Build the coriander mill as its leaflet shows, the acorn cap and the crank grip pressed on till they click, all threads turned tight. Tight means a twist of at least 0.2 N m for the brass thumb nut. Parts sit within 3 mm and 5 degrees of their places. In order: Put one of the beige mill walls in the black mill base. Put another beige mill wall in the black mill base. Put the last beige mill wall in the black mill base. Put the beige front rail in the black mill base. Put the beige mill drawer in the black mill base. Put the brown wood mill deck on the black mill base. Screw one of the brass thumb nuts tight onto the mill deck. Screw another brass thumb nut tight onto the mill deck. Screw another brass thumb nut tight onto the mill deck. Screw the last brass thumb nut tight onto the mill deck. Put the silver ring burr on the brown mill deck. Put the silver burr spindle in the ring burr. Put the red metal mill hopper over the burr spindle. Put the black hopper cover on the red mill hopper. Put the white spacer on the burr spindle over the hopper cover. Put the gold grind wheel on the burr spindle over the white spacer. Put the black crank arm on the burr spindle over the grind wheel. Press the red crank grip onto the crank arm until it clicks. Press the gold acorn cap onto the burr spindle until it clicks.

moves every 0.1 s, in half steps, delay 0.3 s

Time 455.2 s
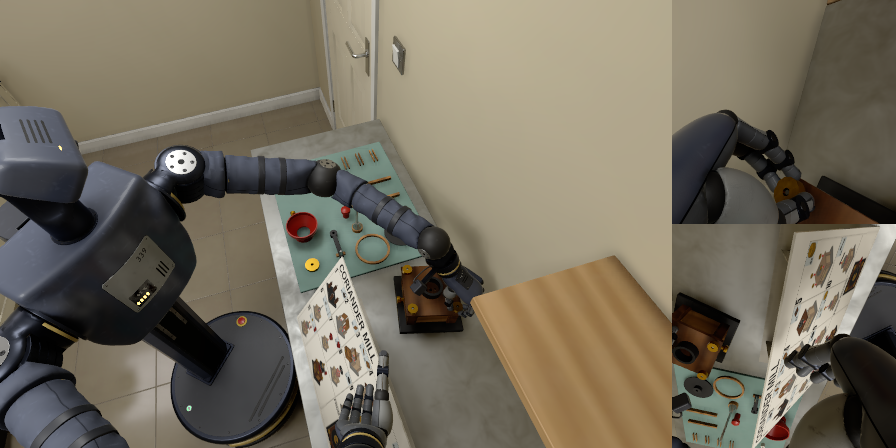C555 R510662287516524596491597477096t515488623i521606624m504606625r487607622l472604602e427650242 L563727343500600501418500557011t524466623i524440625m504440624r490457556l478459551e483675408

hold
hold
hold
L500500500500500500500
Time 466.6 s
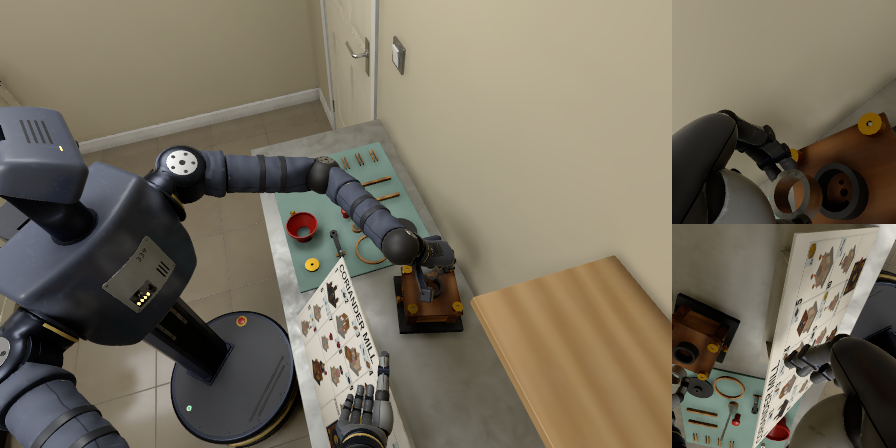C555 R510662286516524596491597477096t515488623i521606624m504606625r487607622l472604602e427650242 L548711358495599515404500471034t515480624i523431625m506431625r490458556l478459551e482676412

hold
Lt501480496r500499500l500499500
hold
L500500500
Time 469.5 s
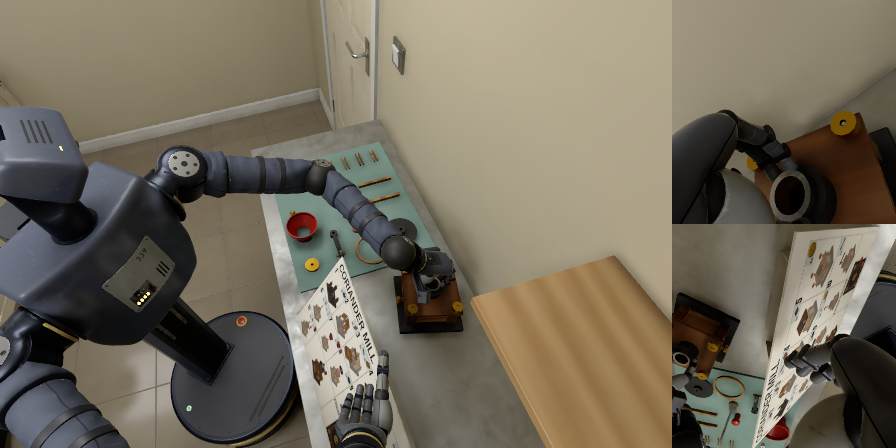C555 R510662287516524596491597477096t515488623i521606624m504606625r487607622l472604602e428650242 L550722357500600503404501472038t514483625i524430625m506430625r490457556l478458551e479682415

L498500499t501501500r500502506l501502506
Lr500501504l500501503
Lt501499500l501502503
Lr500500502l501501503
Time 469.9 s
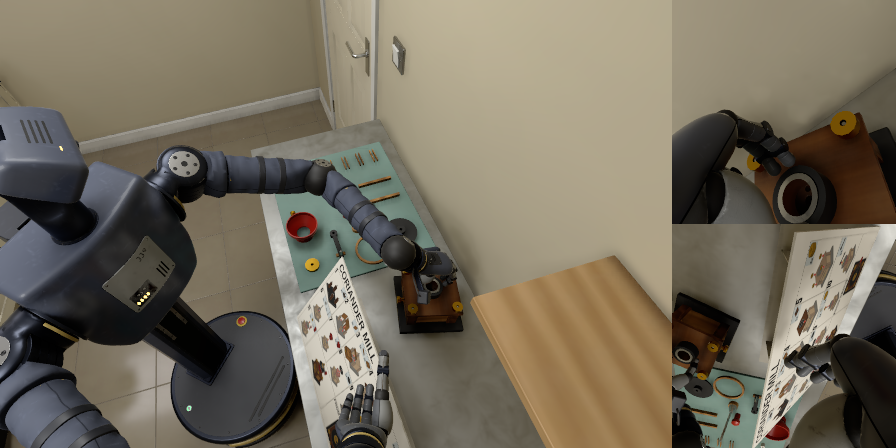C555 R510662287516524596491597477096t515488623i521606624m504606625r487607622l472604602e428650242 L550722357500600503404501472049t514486625i524423625m506422625r490458558l478459553e479682415

Ll501501503
L500492500r500500502
L500478500r500500502l500500501
L500470500l500500501
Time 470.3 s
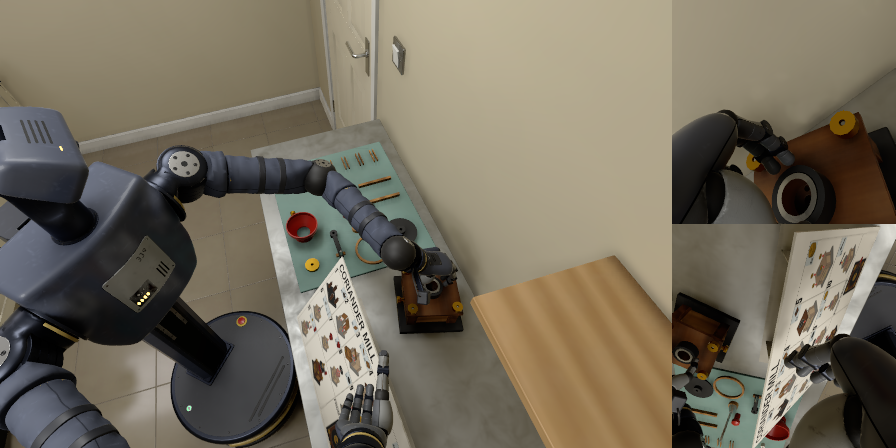C555 R510662287516524596491597477096t515488623i521606624m504606625r487607622l472604602e428650242 L550722357500600503404501472049t515485625i524422625m506421625r490459563l479461558e479682415

L499472502r500500502
L499480502
L500490500r500501501
hold
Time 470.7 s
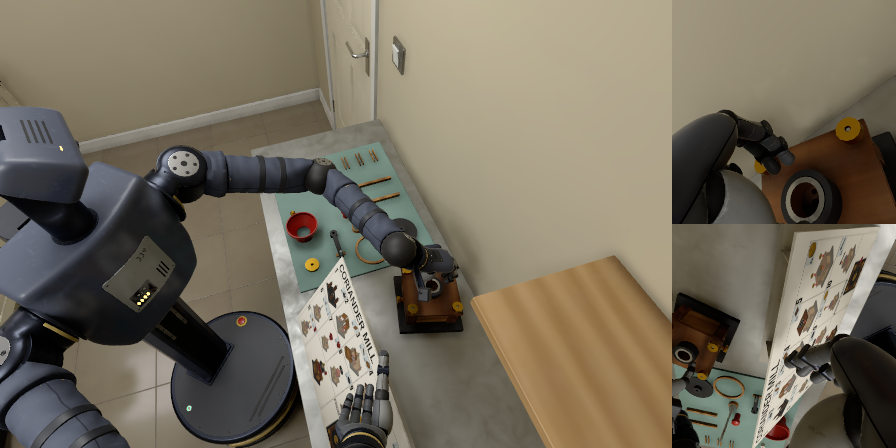C555 R510662287516524596491597477096t515488623i521606624m504606625r487607622l472604602e428650242 L550718357500600503404501472049t515485625i524422625m506421625r490459565l479461559e479680415

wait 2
Lt500502500i500496501m500504498
Lt500510501i497487502m499517490
Lt500519500i495480501m499531471
Lt500523499i494478498m500528461
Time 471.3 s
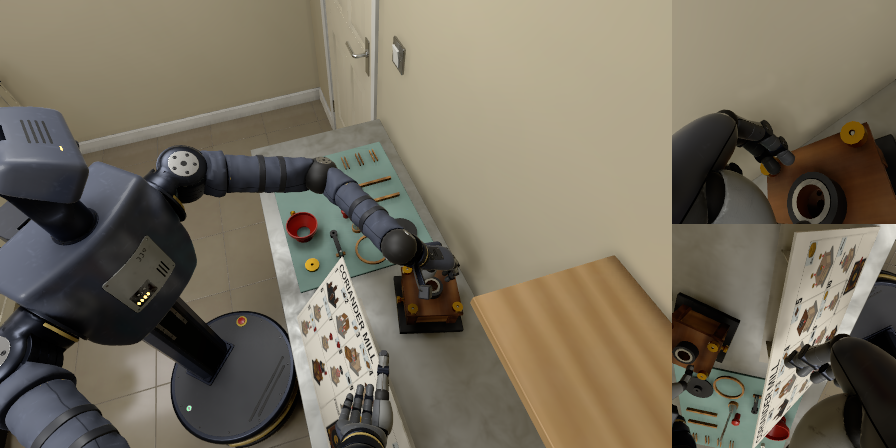C555 R510662287516524596491597477096t515488623i521606624m504606625r487607622l472604602e428650242 L550716357500600503404501472049t515485625i524422625m506421625r490460566l479461560e479680415

Lt500518497i494485496m501518461
Lt500510498m500506477
Lm501503493
Lm500500496
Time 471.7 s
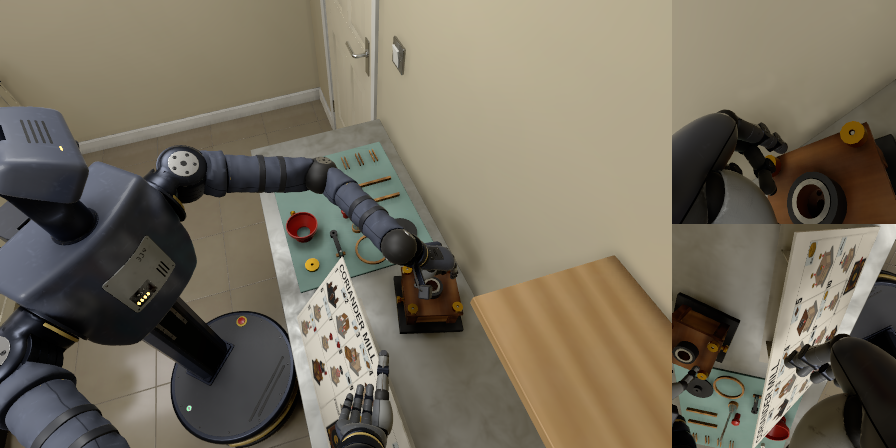C555 R510662287516524596491597477096t515488623i521606624m504606625r487607622l472604602e428650242 L550716357500600503404501472061t515502625i519402626m505451599r490460566l479461560e479680415

Li500496499
L500496500t500497501i500503501
L498482503t500489501i500512500
L493464510i500512501
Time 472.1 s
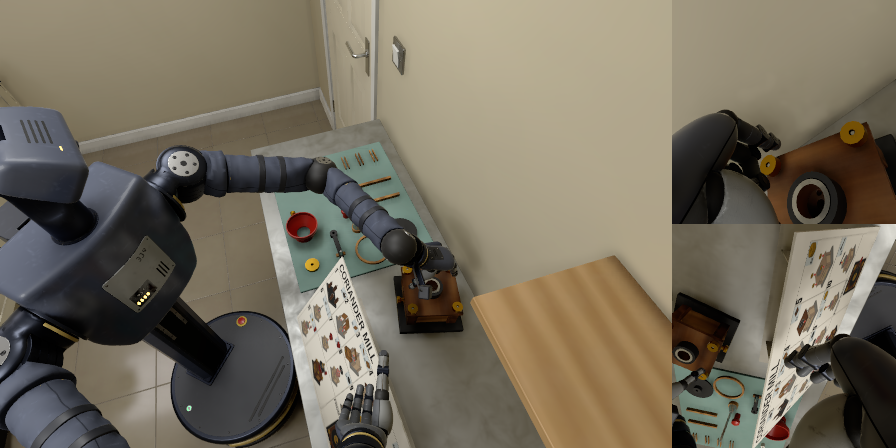C555 R510662287516524596491597477096t515488623i521606624m504606625r487607622l472604602e428650242 L550716357500600503404501472069t515512623i515398625m506457577r490460566l479461560e479680415

L474456533t500487500i500510499
L455458559t500489500i500510500e479482570
L442466582497500500500t500487500i500512500e466478593
L435476591t500486500i500513500e453476603
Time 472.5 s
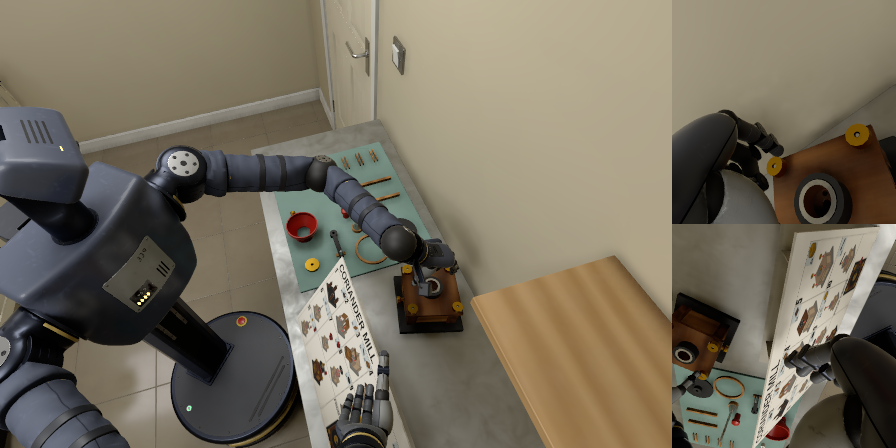C555 R510662287516524596491597477096t515488623i521606624m504606625r487607622l472604602e428650242 L549712358500600503404501472056t515503625i515408626m506456574r490460566l479461560e480678416

L431482593t500488500i500512500
L431486593499498502500t500490500i500505500
L431492593t500497500
L431494593t500497499i500506499
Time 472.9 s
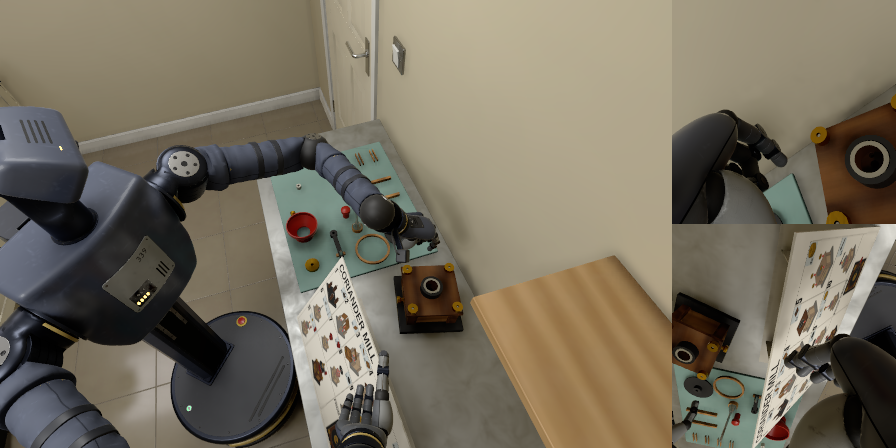C555 R510662287516524596491597477096t515488623i521606624m504606625r487607622l472604602e428650242 L537705374501600502404501472035t515489624i515421625m506456574r490460566l479461560e473674434

L429498595t500501500i499502500
L430502595t500497500i500504500
L432508591t501489498i501510498m501500498r500499498l500499498
L436514587497498500500t500498500i500502500m501500500r499500500l500499500e397384539
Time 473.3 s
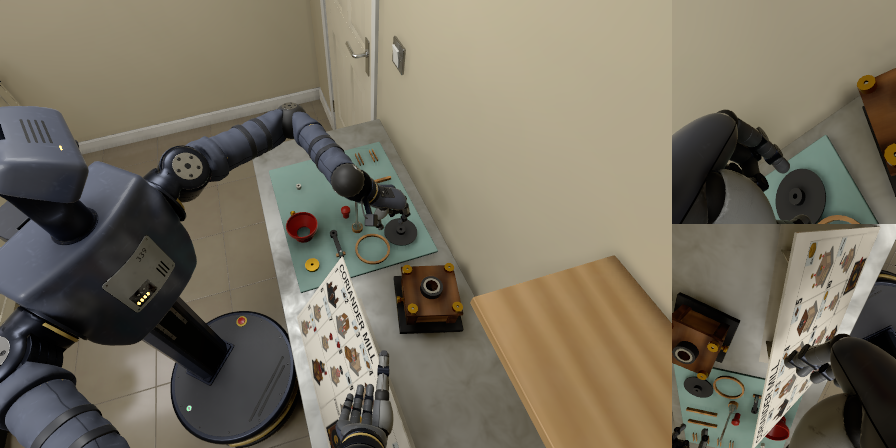C555 R510662287516524596491597477096t515488623i521606624m504606625r487607622l472604602e428650242 L522703394501600501404501471024t515481624i516427625m506456574r490460566l479461560e457664456

L445518571i500497500m500500501
L460524552i499493501r500500501l500500501
L478528531
L493526512
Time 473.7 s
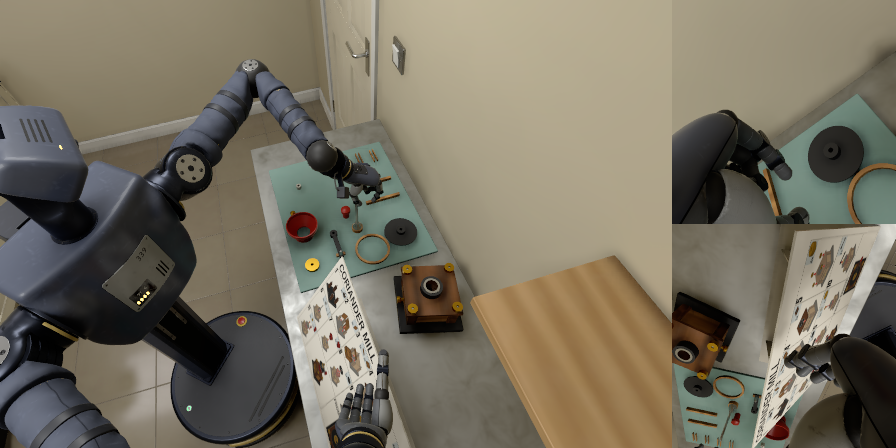C555 R510662287516524596491597477096t515488623i521606624m504606625r487607622l472604602e428650242 L508705414500600501405501470013t516474623i516435624m507456573r490460565l479460558e434640469

L500518503
hold
hold
hold
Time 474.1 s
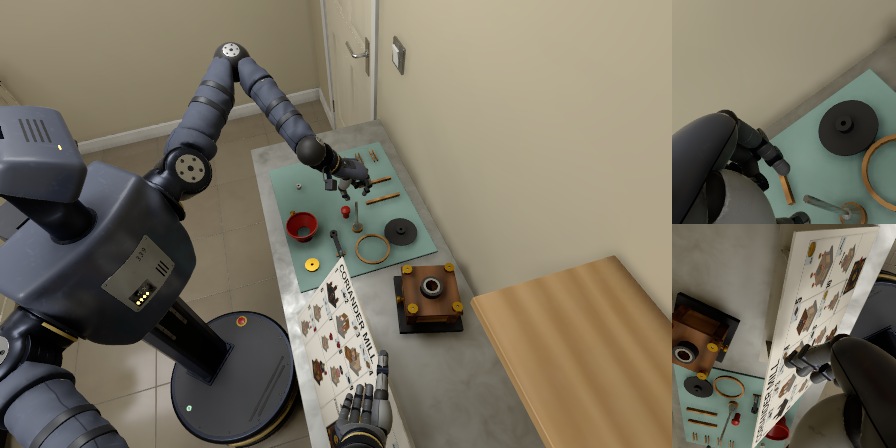C555 R510662287516524596491597477096t515488623i521606624m504606625r487607622l472604602e427650242 L502710422500600500405500470021t515478624i515428625m506456574r490460566l478460559e427632470

hold
L500518500t500496500i500503500
L497534500500502500500t500495500i500505500
L497542500t500495500
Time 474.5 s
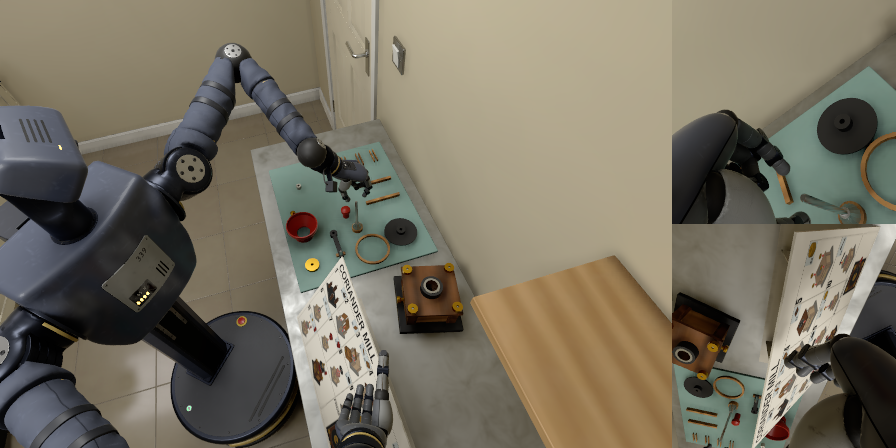C555 R510662287516524596491597477096t515488623i521606624m504606625r487607622l472604602e427650242 L502711422500600500405500470021t515478624i515428625m506456574r490460566l478460559e427632470

L499542502t500496500i500505500
L500534500t500496500i500505500
L500522500i500505500
L498512499t500496500i500505500
